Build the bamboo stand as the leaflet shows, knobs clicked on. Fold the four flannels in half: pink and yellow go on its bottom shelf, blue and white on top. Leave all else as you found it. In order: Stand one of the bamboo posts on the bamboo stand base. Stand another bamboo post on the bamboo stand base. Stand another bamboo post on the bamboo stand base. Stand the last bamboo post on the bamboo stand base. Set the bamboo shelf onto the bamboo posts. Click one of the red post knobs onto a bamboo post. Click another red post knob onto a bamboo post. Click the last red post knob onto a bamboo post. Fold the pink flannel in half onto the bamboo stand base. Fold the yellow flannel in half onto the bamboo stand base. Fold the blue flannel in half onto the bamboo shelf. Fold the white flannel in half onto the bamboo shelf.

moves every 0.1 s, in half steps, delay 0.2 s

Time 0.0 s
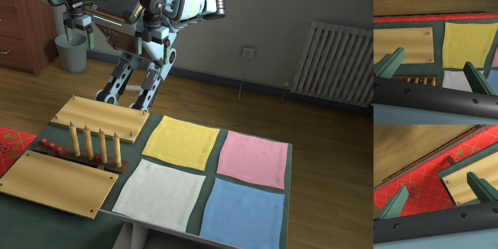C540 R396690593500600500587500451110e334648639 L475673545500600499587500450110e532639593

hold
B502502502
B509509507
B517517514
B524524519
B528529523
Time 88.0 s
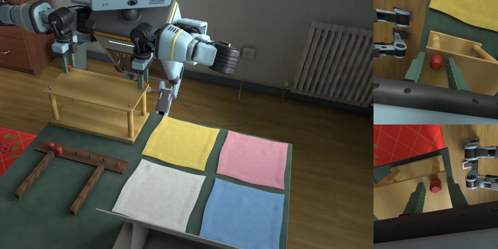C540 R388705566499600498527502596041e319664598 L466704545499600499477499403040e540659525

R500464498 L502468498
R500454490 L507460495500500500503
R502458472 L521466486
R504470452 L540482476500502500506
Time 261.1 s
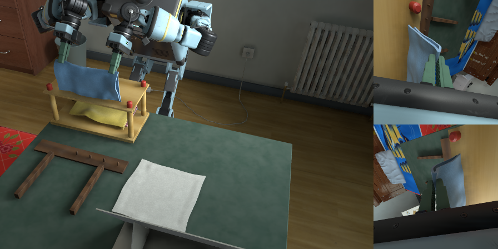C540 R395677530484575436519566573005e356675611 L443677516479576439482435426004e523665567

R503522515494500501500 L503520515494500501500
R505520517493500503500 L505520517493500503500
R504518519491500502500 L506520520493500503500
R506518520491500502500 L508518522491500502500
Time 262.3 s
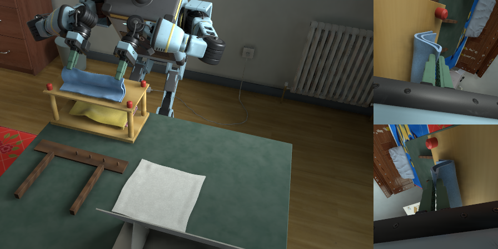C540 R398689542481563424516578561005e346687617 L446689529476564427485423438004e533674567

R505514517491500502500 L507516518491500502500
R505514517493500503500 L505516517493500503500
R505516517493500503500 L505514517494500501500
R505514517493500503500 L505514517494500501500
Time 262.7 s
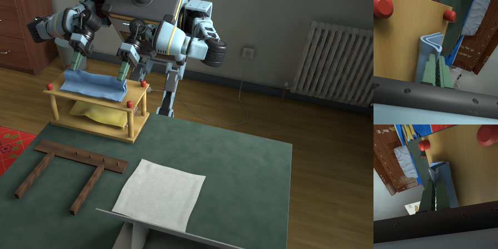C540 R399693546480558421515582556005e345690619 L447693533475559423487419443004e535676567

R505514517493500503500 L505516517493500503500
R505514517493500503500 L505516515493500503500
R505516515494500501500 L505514515494500501500
R505514515494500501500 L505514517494500501500
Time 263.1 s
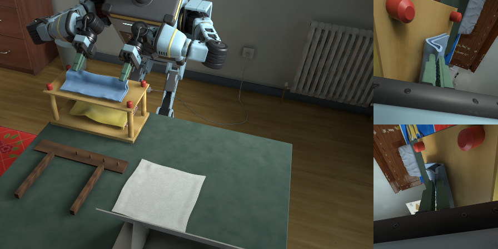C540 R400696550479554418514584552005e343693620 L448696537474555421487417446004e537678567

R503514515493500503500e490504508 L505514517493500503500
R503510513493500503500 L503510513493500503500
R502506509 L503506507
R501504504 L502504502498500500500
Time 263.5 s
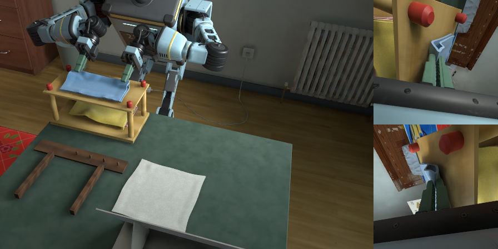C540 R401699553478550416513587548005e342694622 L449699540473551418489414450004e537681567

hold
hold
hold
hold
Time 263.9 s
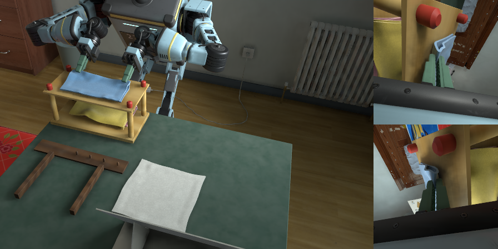C540 R401700554478549416513587547005e342695622 L449700541474550417488413451004e537681567

R500500500498500500500
R500500498
hold
R500498500
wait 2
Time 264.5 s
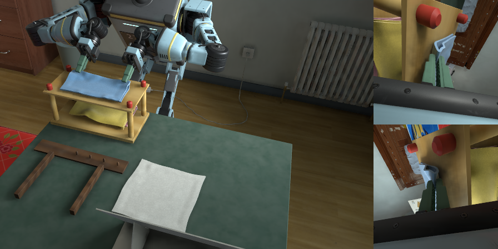C540 R401700554478549415513587547005e342695622 L449700541474550417488413451004e537681567

R502502502 L501502504
R501504506500500502500 L503502507498500500500
R502504509 L504502509
R503502507498500500513 L502502509498500500513
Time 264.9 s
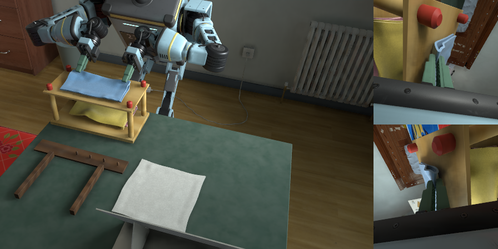C540 R402700555478548415512587547005e342695622 L449700542474549417488413452004e537681567

R501500504
hold
hold
hold
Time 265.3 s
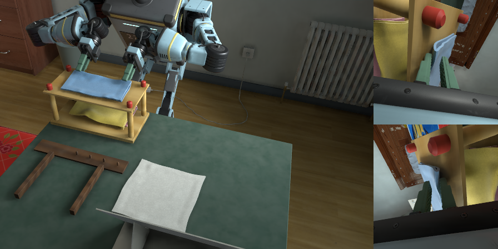C540 R402700556478548415512588546018e342695622 L449700543474549417488413453017e537681567

hold
L502500500
R501498506 L503498505
R503498513 L504496511
R507494518502500500500 L505494517502500500500
R508492522 L505492524
R509488526504500499500 L506488528504500499500
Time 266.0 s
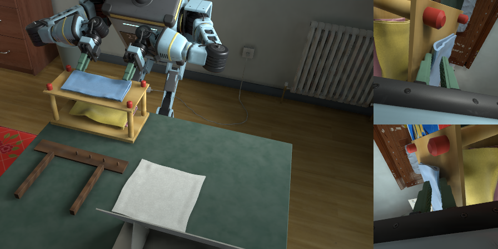C540 R402700558478548415512588546018e342695622 L450700544474549417488413452017e537681567

R508484528507500497504 L508484528507500497504e498482500
R508476530511500498500e504466491 L510478531511500498500e499474504
R510472531513500497504e502448492 L510472531513500497506e495472503
R509468526513500497500e501440494 L507468526513500495500e497460505
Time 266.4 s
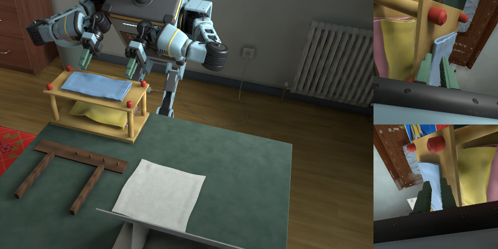C540 R404697563479552417513586550022e343691621 L451697550474552419487415449021e537677567

R505468524515500495505e502440498 L506470522515500495505e498452508
R505470517515500495500e500444502 L505472517515498497500e501456506
R503474513513500497504e499450504 L503474513513498497504e501460504
R502482509511500498500e499460506 L502480509509500496500e501472506
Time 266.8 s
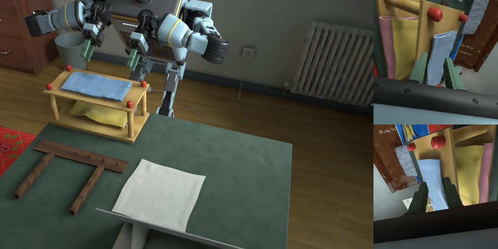C540 R406689569481562424516579560031e343679620 L453690556476563426485422439031e536668568

R501486506507500497500e499472506 L501486506507500497500
R502494502e502486502
L500498500
hold
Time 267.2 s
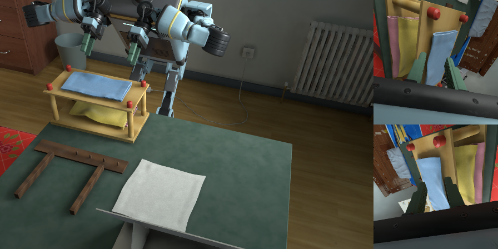C540 R406686571481566427517575564035e343672621 L453686558477567429484426435035e536664569

R500500500
hold
B500501500
B500503499
B500506498
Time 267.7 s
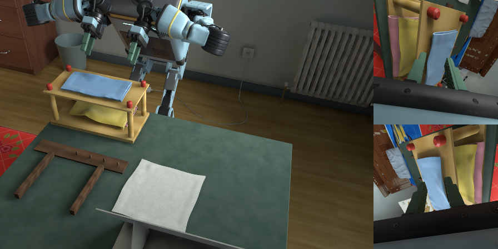C540 R406686571481566427517575564035e343672621 L453686558477567429484426435035e536664569

B500509498
B501511498
B501513497
B501515496
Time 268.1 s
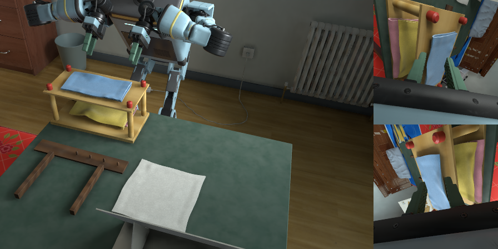C540 R409686570481566427517575564035e346672621 L456686557476567429483426435035e539664567

B500517496
B500519495
B501521495
B501523494
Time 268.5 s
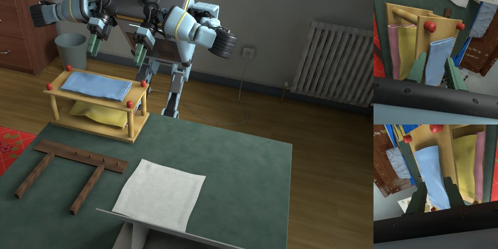C540 R414687569480566427518575563035e352672620 L461686555475567430483426435035e544664564

B501525494
B501527493
B501529493
B501530492
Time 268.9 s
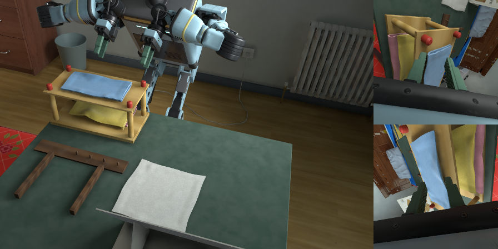C540 R422686566479566428519575563035e361672619 L469686552474567430481426436035e552664560

B502532492
B502533492
B501534492
B501536491
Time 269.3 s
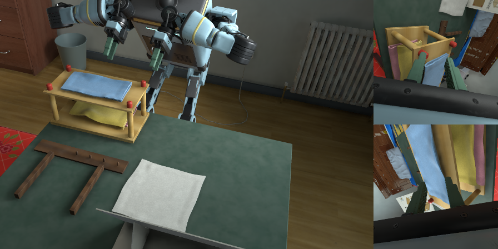C540 R434687563477566428521575563035e372672617 L480687547472567431480426436035e562664553

B502537491
B502538491
B501538490
B501539490
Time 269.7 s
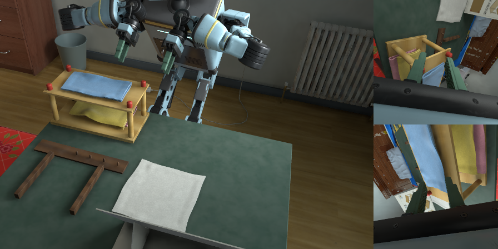C540 R444687559475566429522575562035e386672615 L490687542471567432478426437035e574664546

B502539490
B502540490
B502540490
B502540490
